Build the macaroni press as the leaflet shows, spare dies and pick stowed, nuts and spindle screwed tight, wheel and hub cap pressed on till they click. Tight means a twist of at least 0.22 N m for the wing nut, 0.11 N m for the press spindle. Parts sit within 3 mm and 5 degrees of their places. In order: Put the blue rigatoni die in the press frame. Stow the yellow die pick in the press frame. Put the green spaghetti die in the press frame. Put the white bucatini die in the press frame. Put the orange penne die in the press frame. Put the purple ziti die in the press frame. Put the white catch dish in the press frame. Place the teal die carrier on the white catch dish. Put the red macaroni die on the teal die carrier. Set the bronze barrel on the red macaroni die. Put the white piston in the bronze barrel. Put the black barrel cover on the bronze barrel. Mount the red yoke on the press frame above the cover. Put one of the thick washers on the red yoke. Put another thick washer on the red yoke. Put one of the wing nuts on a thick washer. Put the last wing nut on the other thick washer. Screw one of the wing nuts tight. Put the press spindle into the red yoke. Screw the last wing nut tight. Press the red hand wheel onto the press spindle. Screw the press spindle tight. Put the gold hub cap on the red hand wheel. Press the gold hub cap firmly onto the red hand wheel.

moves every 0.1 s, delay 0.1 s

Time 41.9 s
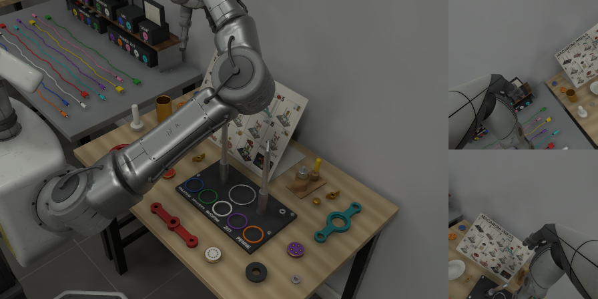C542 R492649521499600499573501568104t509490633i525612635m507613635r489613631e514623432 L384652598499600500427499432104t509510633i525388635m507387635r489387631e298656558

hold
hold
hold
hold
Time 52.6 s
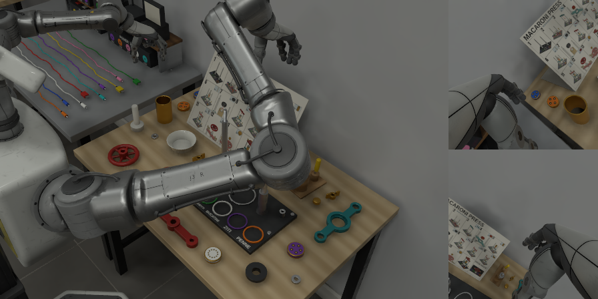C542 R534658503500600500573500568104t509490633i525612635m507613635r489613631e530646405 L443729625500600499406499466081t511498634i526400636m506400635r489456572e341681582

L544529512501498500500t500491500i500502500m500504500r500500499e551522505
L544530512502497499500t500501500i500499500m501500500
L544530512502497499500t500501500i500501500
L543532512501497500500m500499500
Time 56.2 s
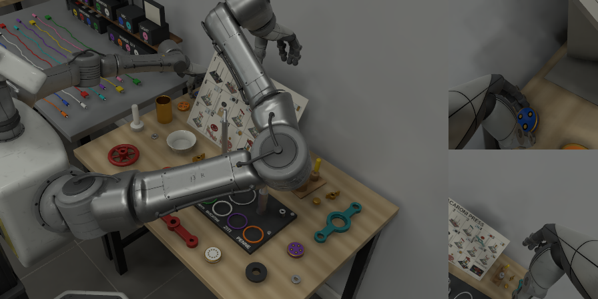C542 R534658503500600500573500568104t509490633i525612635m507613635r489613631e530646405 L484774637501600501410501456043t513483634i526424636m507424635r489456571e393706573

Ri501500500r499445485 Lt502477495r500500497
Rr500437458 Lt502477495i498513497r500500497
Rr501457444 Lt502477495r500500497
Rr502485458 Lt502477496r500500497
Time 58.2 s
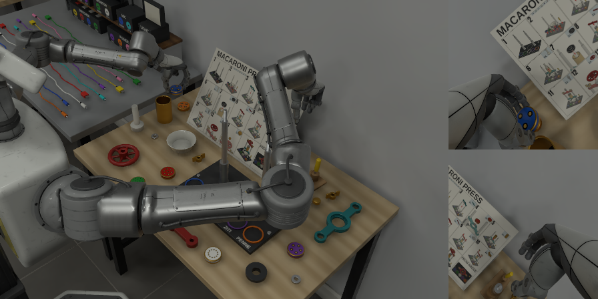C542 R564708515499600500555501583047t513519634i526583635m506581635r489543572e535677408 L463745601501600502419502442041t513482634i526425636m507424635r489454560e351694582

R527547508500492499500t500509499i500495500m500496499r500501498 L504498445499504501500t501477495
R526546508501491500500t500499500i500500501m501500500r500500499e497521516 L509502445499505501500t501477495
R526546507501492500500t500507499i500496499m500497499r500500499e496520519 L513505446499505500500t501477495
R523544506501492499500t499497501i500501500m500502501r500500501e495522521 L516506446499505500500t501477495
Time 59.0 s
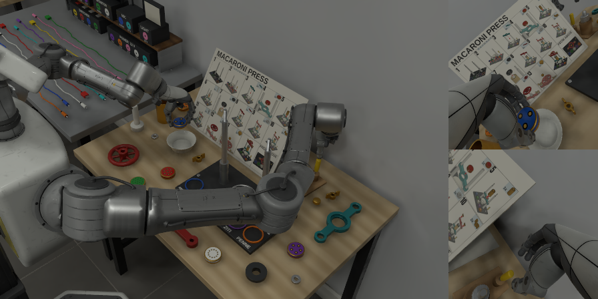C542 R583745521499600500537500593044t514521635i526580636m507581636r489543571e533692419 L472749555500600501413501450041t513482634i526425636m507424635r489454560e370707578

L517507448499502500500t501477495e541516487
R499499500 L515508448t501477495e541517484
L514509448500500500500t501477495e541519481
L514511449500498500500t501477495i498512497e541520477
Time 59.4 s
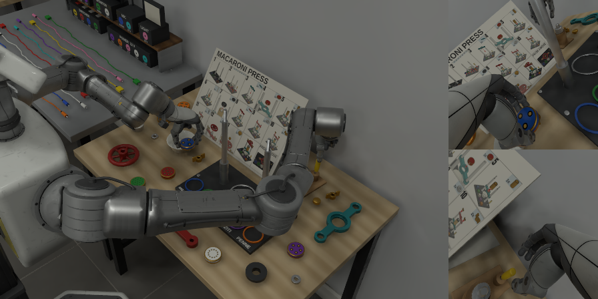C542 R583746521500600500537500593044t514521634i526581635m507581636r489543571e533693419 L479753533500600500412500452041t513482634i526425636m507424635r489454560e387714572

L512515451500497500500t501477495e539521474
L508522459500497500500t501477495e528522476
L505527469500498500500t501477495e517522479
L502524484t501477495e506516487
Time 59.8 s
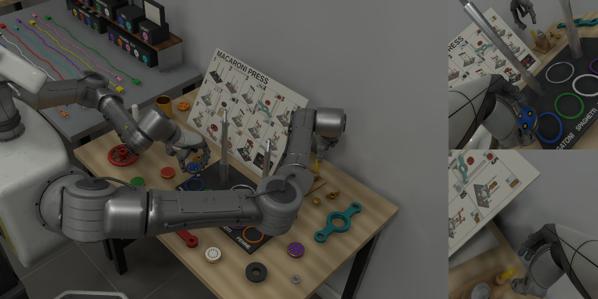C542 R583746521500600500537500593044t514521634i526581635m507581636r489543571e533693419 L484761513500600501414500448041t513482634i526425636m507424635r489454560e400723561

L499517495t501477495e499510495
L498508500t501477495e497505499
Lt501477495e499501500
Lt501477495
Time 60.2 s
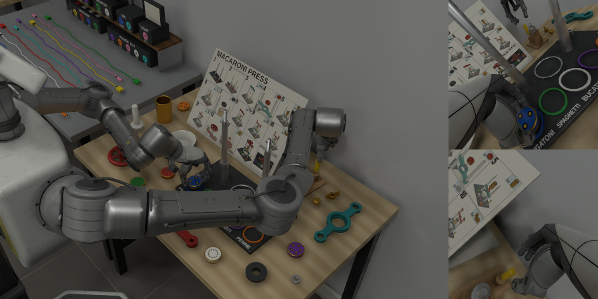C542 R583746521500600500537500593044t514521634i526581635m507581636r489543571e533693419 L485768511500600501414500448041t513482634i526425636m507424635r489454560e400726560

Lt501477495
Lt501477495
Lt501477495
R497498500 L498499501t500477495
R497498501 L498499502500499500500t500477495
L498499501t500477495
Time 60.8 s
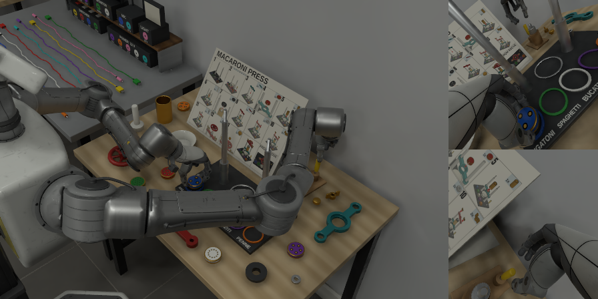C542 R582746521500600500537500593044t514521634i526581635m507581636r489543571e533693419 L485768511500600501414500448041t513482634i526425636m507424635r489454560e399726560

Lt500477495
Lt500477495
Lt500477495i499512497
R497501499t501504500i500497500m500496500 L499500500t500477495
R497508499t501506500i500495500m500494500 L498502500t500477495
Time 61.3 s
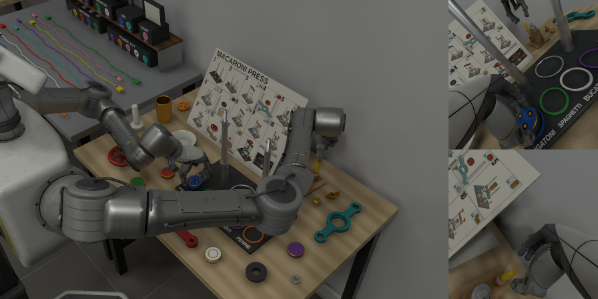C542 R582746521500600500537500593044t514521634i526581635m507581636r489543571e533693419 L484768511500600501415500447041t513482634i526425636m507424635r489454560e399726560

R497516499i500495500 L497503500501500499500t500477495
R497522499t501505500i500495500m500494500 L498503500t500477495m499511496
R498521500t501504500i500495500m500494500 L499503500t500477495
R499515500t501504500i500495500m500494500 Lt500477495
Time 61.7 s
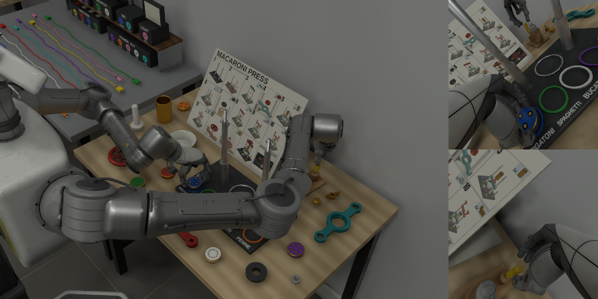C542 R582754521499600500537500593030t515528634i526574635m507573636r489543571e532698420 L484770511500600502415501447041t513482634i527425636m507424635r489454560e399728559

R498508499t501505500i500495500m500494500 Lt500477495m500510497
R498502500i500495500m500494500 Lt500477495
R498499500t501504500i500495500m500494500 Lt500477495
Rt501505500i500495500m500494500 Lt500477495
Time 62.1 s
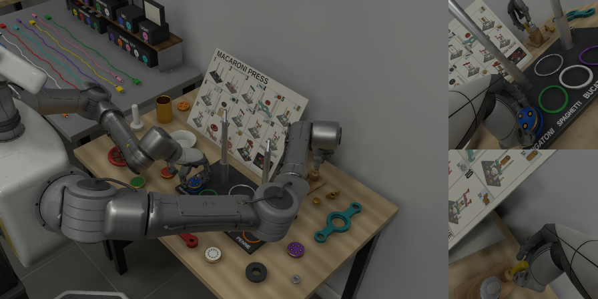C542 R582757521500600500537500593018t516533634i526568636m507566636r489543571e531699420 L484770511501600502415501447041t513482634i527425636m507424635r489454560e399728559

Rt501505500i500495500m500494500 Lt500477495
Rt501505500i500495500m500494500 Lt500477495
Rt500500499i500494500m500499499 Lt500477495
Ri500494500 Lt500477495
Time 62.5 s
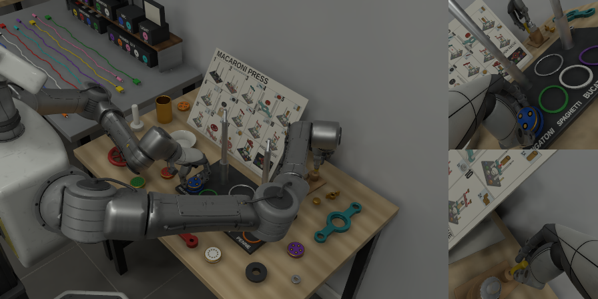C542 R582757521500600500537500593010t516536635i526562636m507561637r489543571e531699420 L484770511501600502415501447041t513482634i527425636m507424635r489454560e399728559

Lt500477495
Rt501511498i499498498m500494498r500500499 Lt500477495
Rt502518495i498496497m500491497r500500497 Lt500477495
Rt502519495i498495497m500491497 Lt500477495
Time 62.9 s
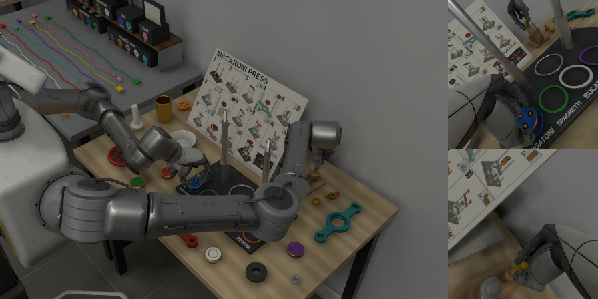C542 R582757521500600500537500593008t516536634i526559636m507560636r489543571e531699420 L484770511501600502415501447041t513482634i527425636m507425635r489454560e399728559

Rt502516495i498493497r500500497 Lt500477495
Rt501515495r500500497 Lt500477495
Rt501516495m499490495r500500497 Lt500477495
R498495500t501516495i499492497r500500497 Lt500487498i499507499m500506499
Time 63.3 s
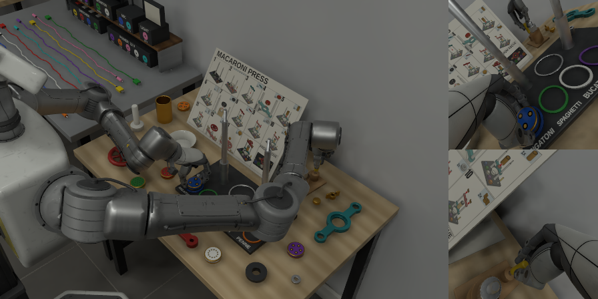C542 R582757521500600500537500593007t516537634i525560635m507561636r489544567e531699420 L484770511501600502415501447041t513482634i527425636m507425635r489454560e399728559

R498488500t501517494m499489495r500501497 Lt500499500i500501500m500501500
R499479500t502517494r500501497 L498499500t500501500i500499500m500499500
R499473499t502518494r500501497
R496468494t502518494e504482494 L499495500i500499500m500499500
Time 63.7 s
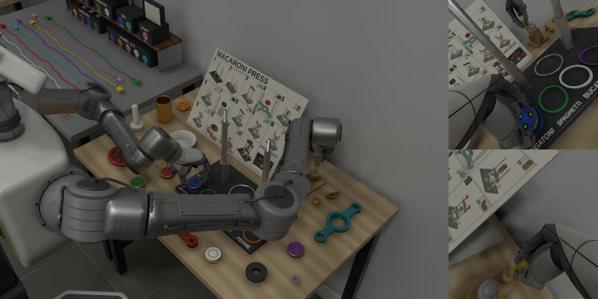C542 R582751521500600500537500593006t516537634i526559635m508561636r489544563e532696419 L484770511500600502415501448044t513484634i527424636m507424635r489454560e399728560

R492463484500502500500t502518494r500501498 L499486500t500501500i500499500m500499500
R488463474t502519493i497492497m498488494 L496479500500502500500t499504500i500495500m500495500
R484469464t502521493i497491497m498487494r500502499 L491479500500506500500t499506500i499489500m500490500r500502505
R481477459t502521493 L487481501500511500500t499507499i499487499m500488500
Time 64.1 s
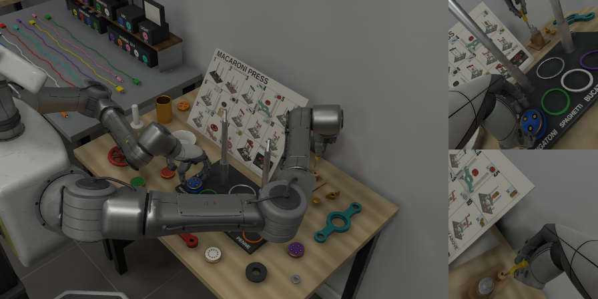C542 R578737513500600501539499592006t516538634i526560635m507560636r489546560e535688405 L483764511500600501414501450049t513486634i527420636m507420635r489454560e398724562

R478485457499498501500t502521492i498490496 L483485502500516500500t499508499i499488499m500488500r500501507e482482519
R474494457t502521492 L482489504500518500500t499509500i500489500m500489500r500501506e477480521
R470502459499498501500t502521492 L483491504499519500500t499506500m500492500r500501505
R467510463t502521492 L484492504499519501500t500502500i500496500r500501503
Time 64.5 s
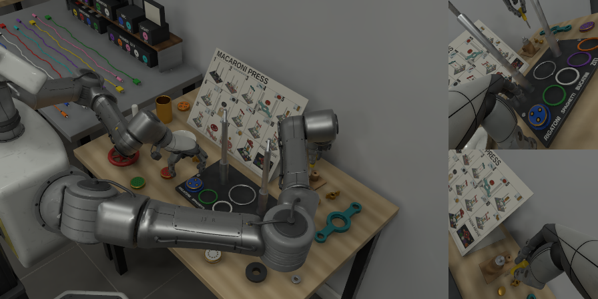C542 R568732495500600500537499593006t516538634i526559635m506560636r489547560e534684384 L477758513501600502404501471075t511496634i526404635m507405635r489456569e389717570

R465518468500501501500t502521492 L485493505500519501500t500499500r500500502
R466524474500503501500t501521492e492504471 L487494506500519500500
R471528482499503501500t501521493 L488494506499519500500
R479527489499503501500t501521493 L488495506499519500500
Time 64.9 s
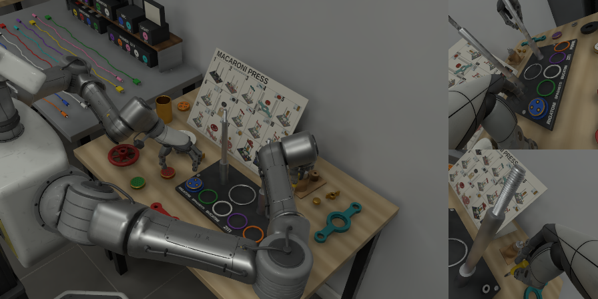C542 R555740482500600501539499592005t516538634i526559635m506560636r489547560e530686370 L471755515501600502400501500078t511496634i526402635m507402635r489456571e379709576

R489521496t501521492 L489495505499518500500
R496513499t501521492 L489495505499518500500
Rt501521492 L489496505499519500500
R499500500t501521492 L489497504500519500500
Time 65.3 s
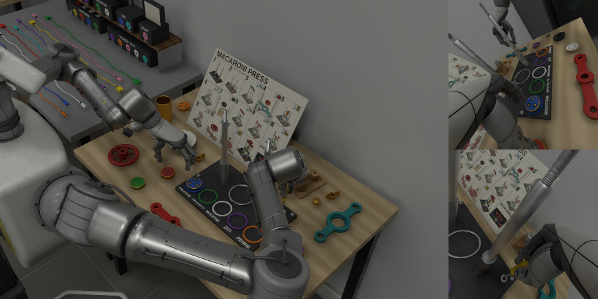C542 R551748481499600500541500591005t516538634i526559635m506560636r489547560e529689369 L467754517501600501404501528078t511496634i526402635m507402635r489456571e372700580

Rt501521492 L488497504500519500500
Rt501521492 L488497503499519500500
Rt501521492 L488498503499518501500
Rt501520492 L487499502500518501500e500472503
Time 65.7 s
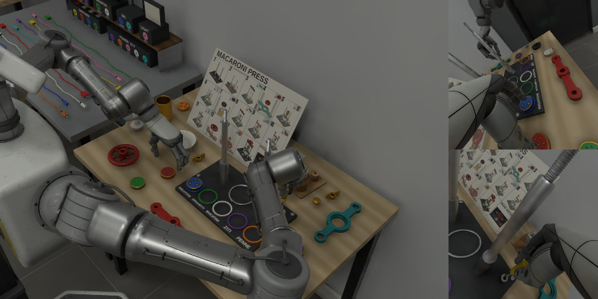C542 R551748481499600500541500591005t516538634i526559635m506560636r489547560e529689370 L462753518501600500416501554078t511496634i526402635m507402635r489456571e368689582

R499499499t500520492 L486500501500519500500
Rt500521492 L485501501500519500500
Rt500521493 L483502500500519501500
Rt500521493 L482503498500519501500
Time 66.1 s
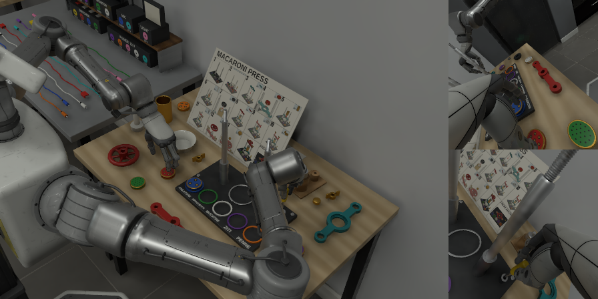C542 R551748481499600500541500591006t516538634i526559635m506560636r489547560e529689369 L456753519501600500434501575078t511496634i526402635m507402635r489456571e368679583

Rt500521492 L480505497500519501500
Rt500521492 L477507496500519501500
Rt500521492 L474510494500519501500
Rt500521492 L473513492500518501500
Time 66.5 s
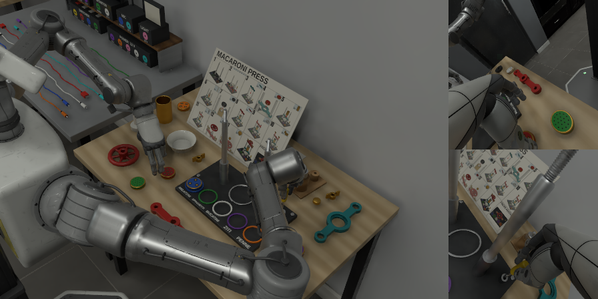C542 R551748481499600500541500591005t516538634i526559635m506560636r489547560e529689369 L447756518501600500458501591078t511496634i526402635m507402635r489456571e367678583

Rt500521492 L474517492500516501500
Rt500521492 L479519493500512500500
Rt500520492 L488517496500506500500
Rt499520492 L495512499
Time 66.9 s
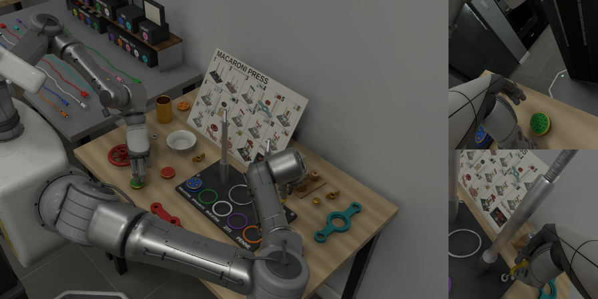C542 R551748481499600500541500591005t516538634i526559635m506560636r489547560e529689369 L438763515501600499478501598078t511496634i526402635m507402635r489456571e366682583

Rt499521492 L499506500
Rt499521493
Rt499521493 L499499499
Rt499521493
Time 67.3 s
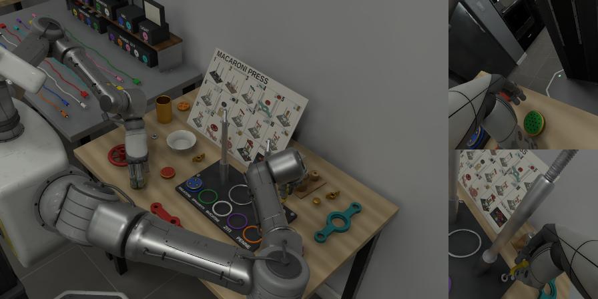C542 R551748481499600500541500591006t516538634i526559635m506560636r489547560e529689369 L438766515500600500478500598078t511496634i526402635m507402635r489456571e366683583

Rt499521492
Rt499521492
R500499500t499521492
Rt499521492
Rt499520492
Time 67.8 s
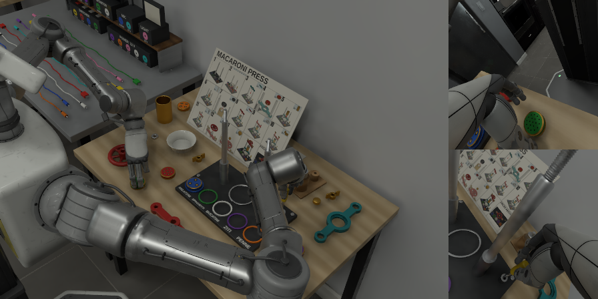C542 R551748481499600500541500591005t516538634i526559635m506560636r489547560e529689370 L438766515500600500478500598078t511496634i526402635m507402635r489456571e366683583

Rt498520492
Rt498521492
R499499500500500499500t498521493 L499500500t500498500i500502500m500501500
R498500499501500497500t498521493 L499504500t501495500i500506500m500505500
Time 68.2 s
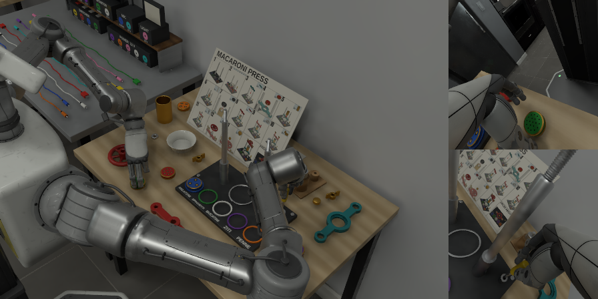C542 R551748481500600500541500591006t516538634i526559635m506560636r489547560e529690370 L438766515500600500478500598077t511496634i526403635m507402635r489456571e366683583

R497502498501500496500t498521493 L499510499t501495500e505505499
R496504498501500496500t498521492 L499515499t501495500i500506500m500505500e505508499
R497507499501500497500t498521492 L499517499t501495500i500505500m500505500e506511498
R498510500501500498500t498521492 L499514499t501495500i500506500m500505500
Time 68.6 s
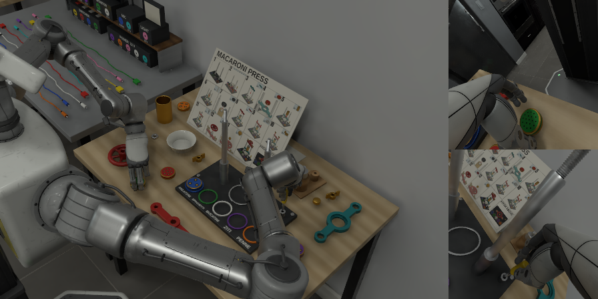C542 R550750480505600501541497591006t516538634i526559635m506560636r489547560e528692368 L438772515500600500478500598064t512489634i526410635m507409635r489456571e367686583

R499513501t498520492 L499510500t501495500i500505500m500505500
R500512501t498520492 Lt501496500i500505500m500505500
R500509502t498520492 Lt501496500i500505500m500505500
R501505504t497520493 L499500500t501496500i500505500m500505500
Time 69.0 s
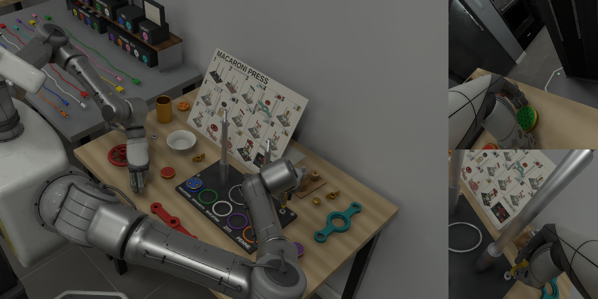C542 R551756481506600502541496591006t516538634i526559635m506560636r489547560e528696369 L438774515500600500478500598052t513484634i526417635m507415635r489456571e368688582

R501501505t497520493 Lt501496500i500505500m500505500
Rt497520493 Lt501496500i500505500m500505500
R500501502t497520493 Lt501496500i500505500m500505500
Rt497521493 Lt500501500i500505500m500505500
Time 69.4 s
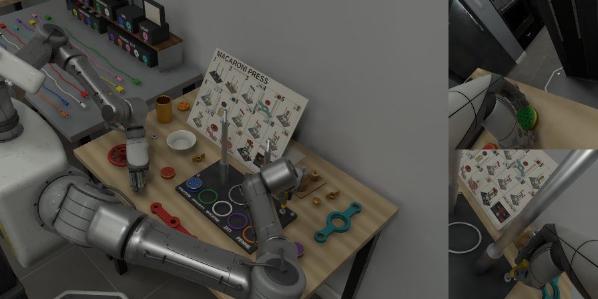C542 R551756482506600501541496591006t516537634i526559635m506560636r489547560e528696370 L438774515500600500478500598044t513481634i526421635m507421635r489456571e368688582

Rt497521493 Lt500497500i499501500m500501500
Rt497521493 Lt501488499i499504499m500504499r500500498
Rt497521493 Lt502479496i499508498m500506497r500500497
Rt497521493 Lt502477496i499510498m500509497r500500497
Rt497521492i498492497 Lt502477495i499512498m500511497r500500497
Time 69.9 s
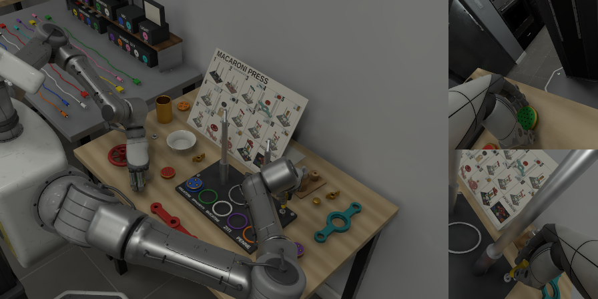C542 R551756482506600501541496591006t516537634i526558635m506559636r489547560e529696370 L438774515500600500478500598042t514480634i526422635m507422635r489456569e368688582

Rt497521492 Lt502478495r500500497
Rt497521492 Lt501478495r500500497
Rt496519494i498493498m500490495 Lt502478496r500500497
R499500501500500500500t495514496i499495498m501492496 Lt502478496r500499497
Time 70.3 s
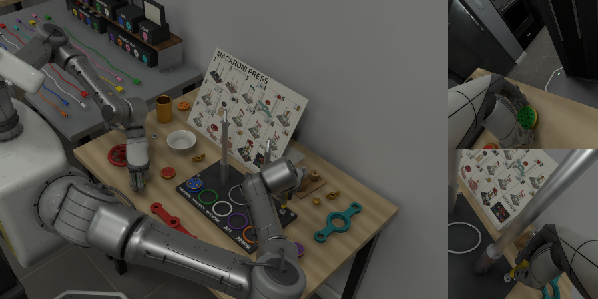C542 R551756482506600501541496591006t516537634i525558635m506559636r489547560e529696370 L438774515500600500478501598041t514480634i526423636m507422635r489456565e368688582

R499500500499500500500t496511497i499497499m501494497 Lt502478495r500499497
R499500499497500501500t497509498i499498499m500495497 Lt502478495r500499497
R498500498496500502500t497508498i499499499 Lt502478495r500499498
R497499497497500502500t498507498m499495497r500499501 Lt501478495
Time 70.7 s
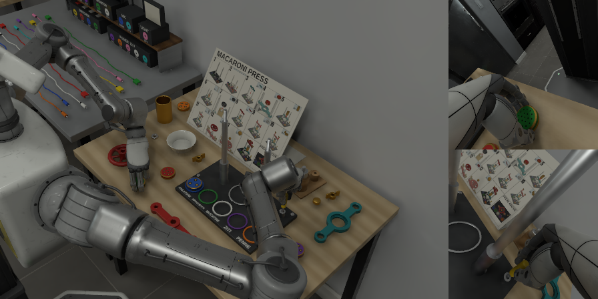C542 R551756482505600498541500591007t516537634i525560635m507561636r489547560e529695372 L438774515500600500478501598041t514479634i526423636m507422635r489455561e367688582

R497499496498500501500t498505499m500495498r500499502 Lt501478495r500498499
R497499497t498505499i500498500r500499503 Lt501478495
R498499498t499505499i500499500m500496499r500499503 Lt501478495
Rt499505499r500499503 Lt502478495
